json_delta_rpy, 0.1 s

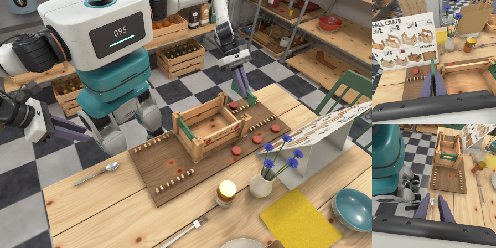R 248 -272 241, 15 55 -82, 96 -27 0, 27. L 507 295 206, 68 -18 -70, -27 -96 -1, 8. Base. Camera 774 -357 801, -43 47 -77, 73 68 1

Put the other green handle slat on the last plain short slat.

{"left": {"position": {"x": -3.5, "y": -7.6, "z": -7.6}, "grip": 0.00}}
